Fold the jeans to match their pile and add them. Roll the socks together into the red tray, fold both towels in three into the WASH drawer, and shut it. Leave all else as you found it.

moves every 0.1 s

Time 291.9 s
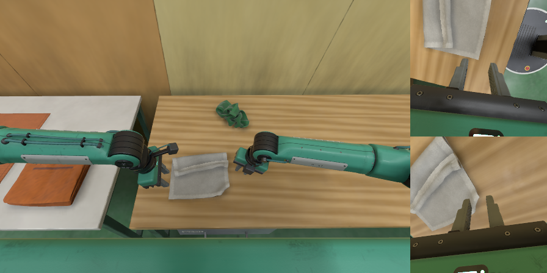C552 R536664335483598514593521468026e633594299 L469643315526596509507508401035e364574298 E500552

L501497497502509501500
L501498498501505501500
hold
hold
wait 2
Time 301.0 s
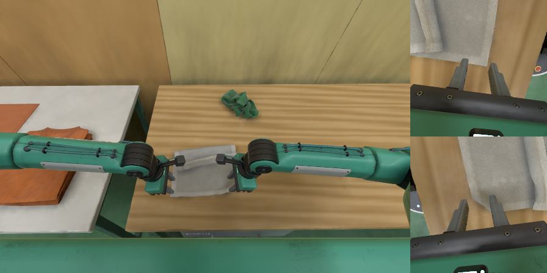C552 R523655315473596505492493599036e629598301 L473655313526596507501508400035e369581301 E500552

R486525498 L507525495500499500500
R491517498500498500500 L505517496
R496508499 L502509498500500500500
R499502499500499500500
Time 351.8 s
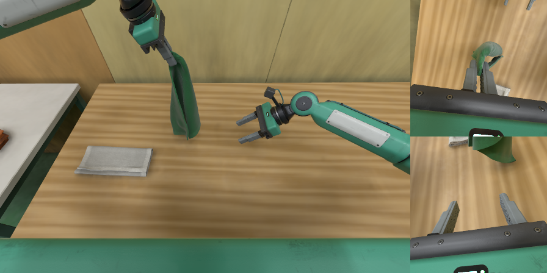C552 R529624350421561501501500600067e643591288 L480567366534592520507519402007e380535312 E500552

R484491482501512506500
R481489480502514507500
R478489480502515508500
R477489482502516508500
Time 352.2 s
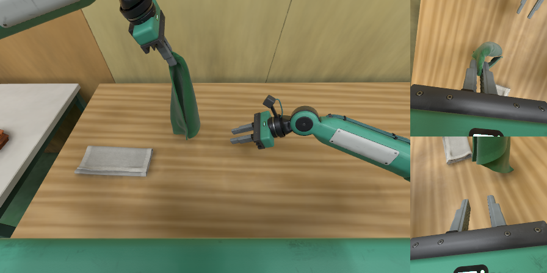C552 R523621344417554515517499599030e646591283 L480567366534592520507519402007e380535313 E500552

R476491485502516508500
R476492489502515508500
R475492493503515508500
R476493497504516507500
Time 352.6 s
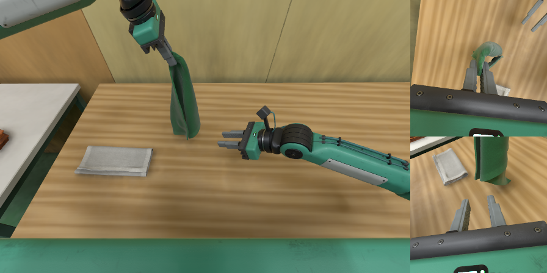C552 R513617339417544535539500592030e642601281 L480567366534592520507519402007e380535313 E500552

R476494500505516506500
R475494501505516506500
R475494501506516506500
R475495501506517506500
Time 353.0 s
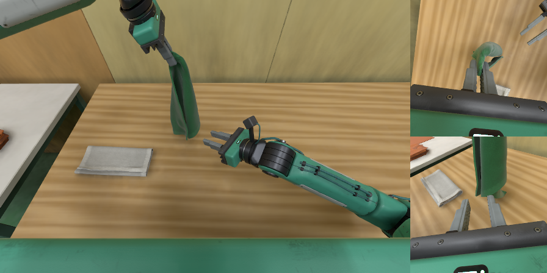C552 R502615339425532558561499579030e626625275 L480567366534592520507519402007e380535313 E500552

R477495502505515506500
R480496501504513505500
R484498501504511504500
R487498500503509503500e468520488
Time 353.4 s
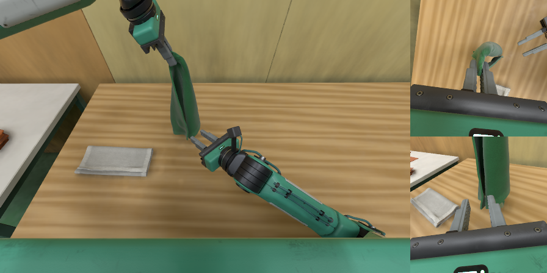C552 R494613340435524572575500567030e605643267 L480567366534592520507519402007e380535313 E500552

Re483509496
R498499499
hold
hold
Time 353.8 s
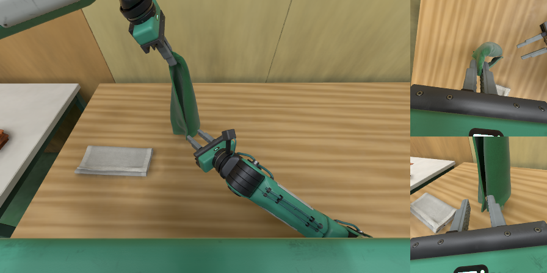C552 R492613340439521577578500562030e601645266 L480567366534592520507519402007e381535313 E500552

hold
hold
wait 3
R500499499e509491513
Re519481526
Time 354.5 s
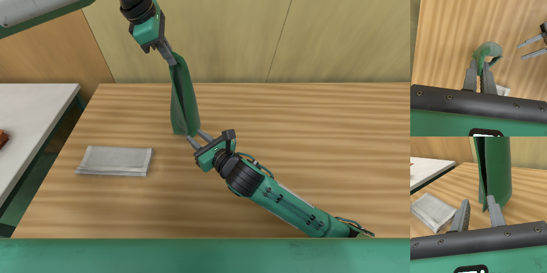C552 R492613340439521576578500562030e602644268 L480567366534592520507519402007e381535313 E500552

Re523475533
Re522473534
R501499499e519472534
Re517470533
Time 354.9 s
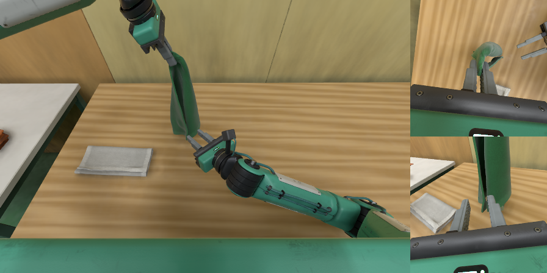C552 R492613340439521577578500562030e611633281 L480567366534592520507519402007e380535313 E500552

R500499499500500500500e515469532
Re513467532
Re511467531
R501499499e509466530
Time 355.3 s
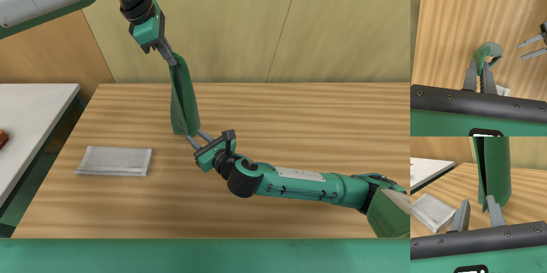C552 R492613340439521577578500562030e616621294 L480567366534592520507519402007e380535313 E500552

R501499499e506465529
Re504464528
Re502464527
Re499464526
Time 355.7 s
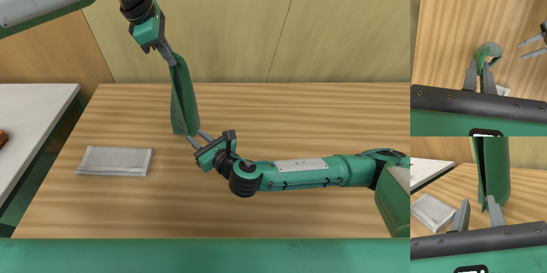C552 R492613340439521577578500562030e618606305 L480567366534592520507519402007e380535313 E500552

Re499474518
hold
R500499499
hold
hold
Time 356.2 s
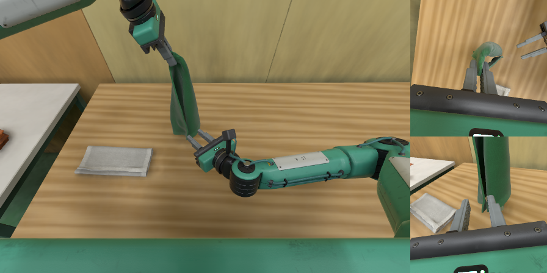C552 R492613340439521576578500562030e617600310 L480567366534592520507519402007e380535312 E500552

R499495502500500500488
R497490504
R495485507
R493482510e492487512
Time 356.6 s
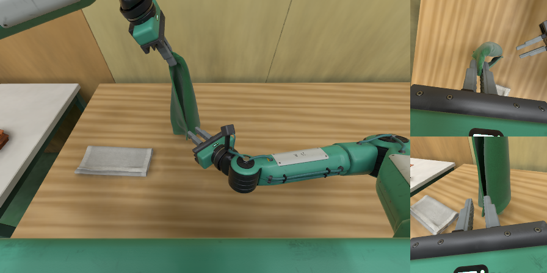C552 R491610342439521576578500562018e616598311 L480567366534592520507519402007e380535312 E500552

R491483512e491487513
R490485513e490489512
R489489514e489491511
R488492515e488493510
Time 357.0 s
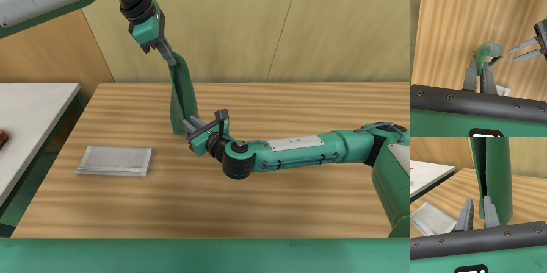C552 R486604347439521576578500562018e612593317 L480567366534592520507519402007e380535312 E500552

R488497516e488496508
R487500517e488498507
R488502515e488500506
R490503512e490500505
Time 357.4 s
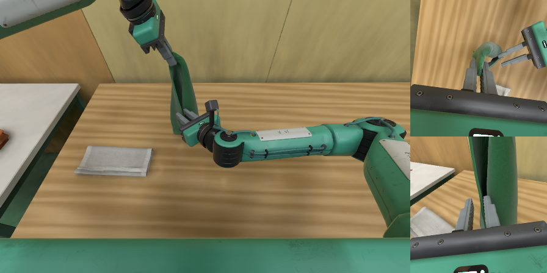C552 R481604354439521576578500562018e607592320 L480567366534592520507519402007e380535312 E500552

R492504509
R494503507
R497502503
R500500500
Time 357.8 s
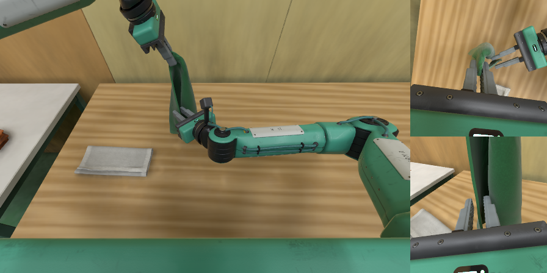C552 R478605358439521576578500562018e604593321 L480567366534592520507519402007e380535312 E500552

hold
hold
hold
hold
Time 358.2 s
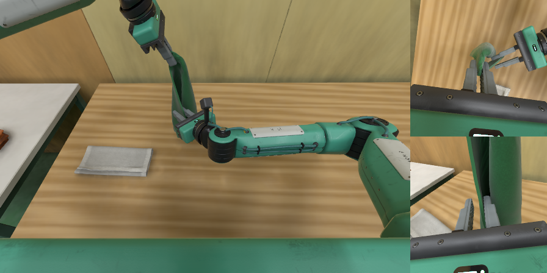C552 R478605358439521576578500562018e604593321 L480567366534592520507519402007e380535312 E500552

hold
hold
hold
hold
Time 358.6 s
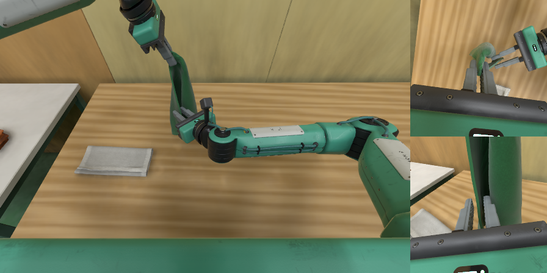C552 R478605358439521576578500562018e604593321 L480567366534592520507519402007e380535312 E500552

hold
hold
hold
hold
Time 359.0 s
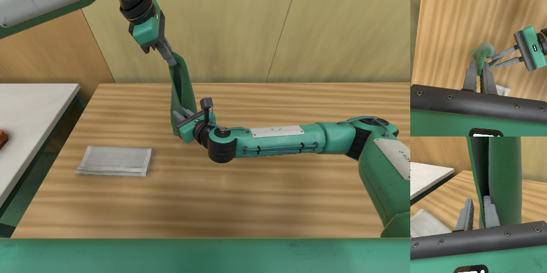C552 R478605358439521576578500562018e604593321 L480567366534592520507519402007e380535312 E500552

hold
hold
hold
hold
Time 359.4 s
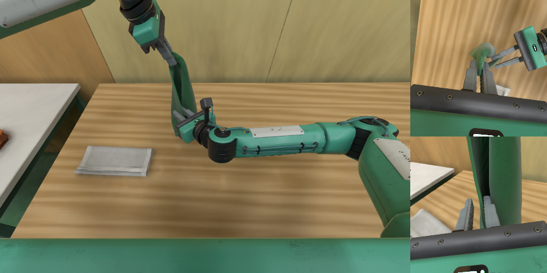C552 R478605358439521576578500562018e604593321 L480567366534592520507519402007e380535312 E500552

hold
hold
hold
hold
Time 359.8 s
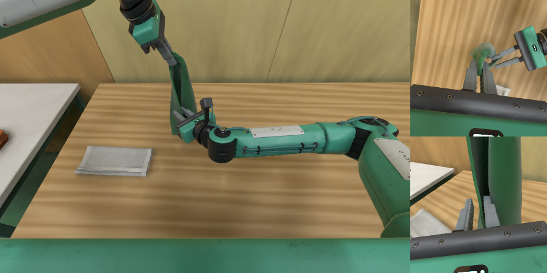C552 R478605358439521576578500562018e604593321 L480567366534592520507519402007e380535312 E500552

R501505498
R503511497
R504517496
R505520495e504511493
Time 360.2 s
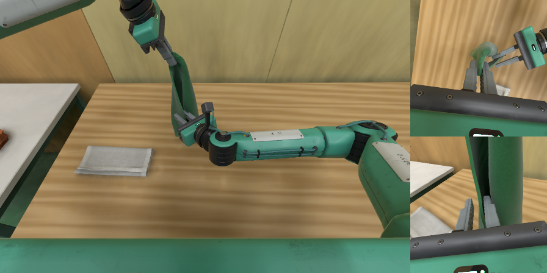C552 R479609357439521576578500562018e605596319 L480567366534592520507519402007e380535312 E500552

R504522494e503512492
R503521495e502513492
R502523494e501514491
R502523494e501514492
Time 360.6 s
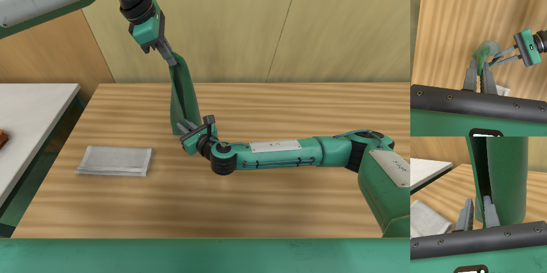C552 R480619356439521576578500562018e606601315 L480567366534592520507519402007e380535312 E500552

R502521495e500513492
R501518495e500511493
R501514496e499508495
R500511496
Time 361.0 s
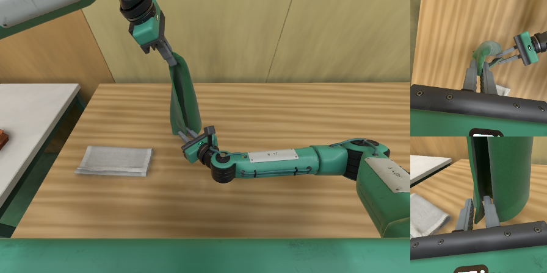C552 R480627354439521576578500562018e606606312 L480567366534592520507519402007e380535312 E500552

hold
R500500499
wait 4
R501499499
hold
R501499499
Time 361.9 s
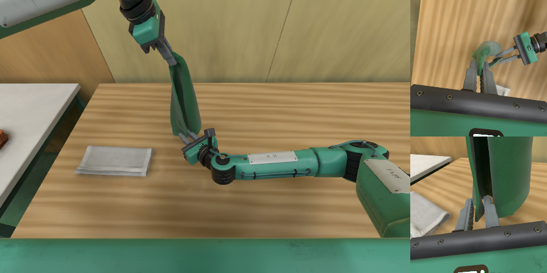C552 R481629354439521576578500562018e606607312 L480567366534592520507519402007e380535312 E500552

hold
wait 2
R500499499500500500491
R500499499500500500491
R500499499500500500494
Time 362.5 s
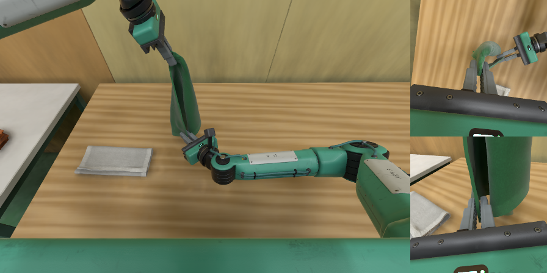C552 R480629354439521576578500562004e606607312 L480567366534592520507519402007e380535312 E500552

hold
hold
hold
hold
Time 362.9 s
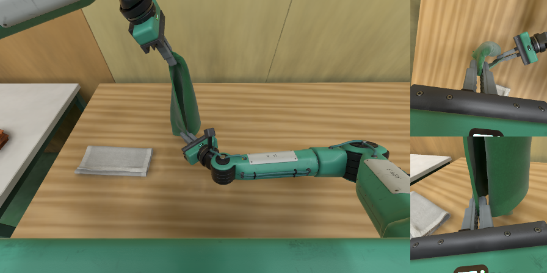C552 R480629354439521576578500562004e606607312 L480567366534592520507519402007e380535312 E500552

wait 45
R500499498
hold
hold
R500499499
hold
hold
hold
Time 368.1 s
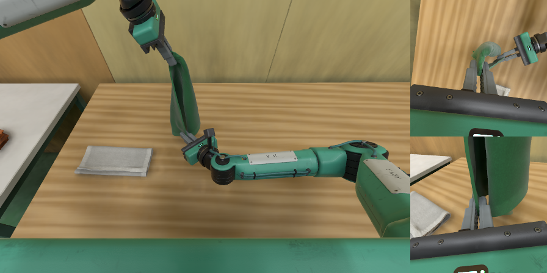C552 R480629354439521576578500562004e606607312 L480567366534592520507519402007e380535312 E500552

R503497497500499499500 L500498499499496499500
R506495494499498498500 L500498500497491499500
R510492492497498498500 L500497500494487499500
R512491492497497497500 L500498501493485498500e505494502
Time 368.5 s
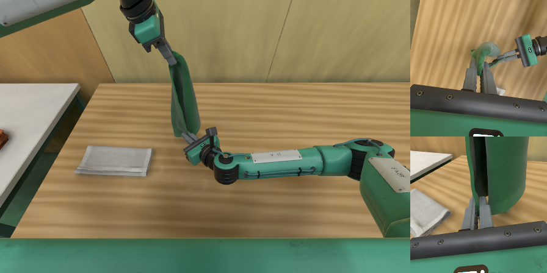C552 R482627352438524575577500564004e609604312 L480566366533592520518514403007e381534313 E500552

R513490493497496497500 L500497502493484498500
R512490493496496497500 L499497501493484498500
R512490494496497496500 L499498501492483498500
R512489495496496496500e515475503 L498498502492483498500
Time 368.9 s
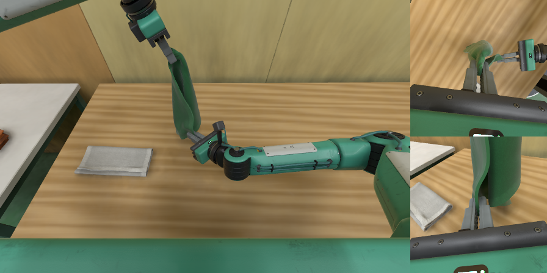C552 R488623349436531570574499568004e615596313 L479566367531593517541503409007e382532313 E500552

R512489496497496497500e514474503 L498498502492483498500
R513489496497496497500 L499498501493484498500
R512489496496496497500 L499498502493484498500
R512489497496497496500 L499498502492484498500
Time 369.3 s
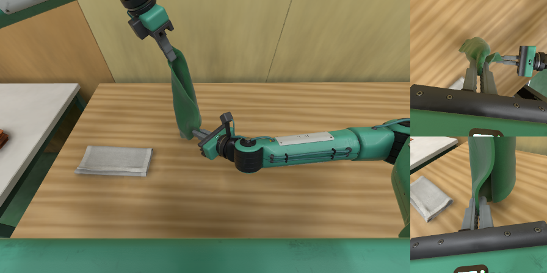C552 R493619348433538564569500572004e621585313 L478565369530594514562492422007e383531314 E500552

R512489497496497497500 L498499502492483498500e503496501
R512489498497496497500 L498499502493483498500
R512488498497496497500 L498499502493484498500
R512488498496496496500 L499499502492484498500
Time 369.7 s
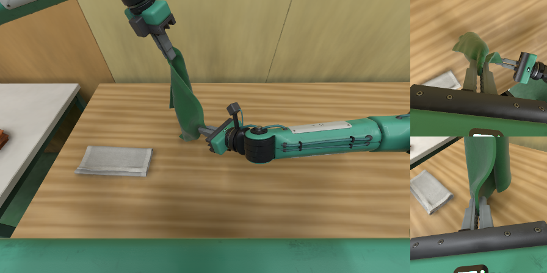C552 R498615347432544559566500575004e627575312 L477566370530595510578482440007e384530314 E500552

R512488499496496495500 L498499503492484497500
R513488500497495495500 L498499503493484497500
R513489501497494495500 L497499503493483497500
R513489502497494495500 L498499503492484498500e503498501
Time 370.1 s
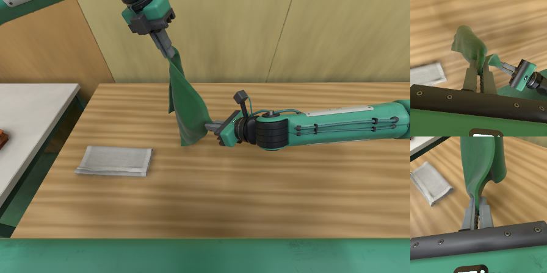C552 R503610348432552552560499580004e631562311 L477565372532594507589473463007e385530314 E500552

R513488504497494494500 L498500503492484498500
R513487506496494494500e502453496 L498499504493484497500
R513487507496494494500e498449496 L497499504493484497500
R513487508497494494500e495447495 L496500504492484497500
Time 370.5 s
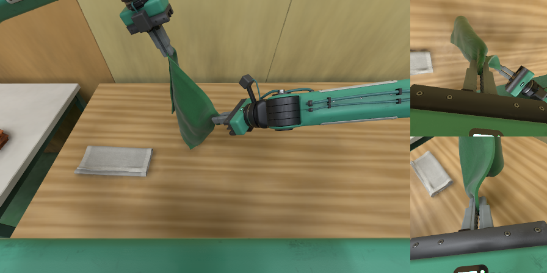C552 R509606350432560543553499585004e633544308 L476566374534594504593466488007e385529314 E500552

R513487509497494494500 L497500504492483497500
R513487509496494494500e485445494 L498500503493484497500
R512487510497495494500e482448494 L497500504493484498500
R512488510497496495500e484459494 L497500504493485498500
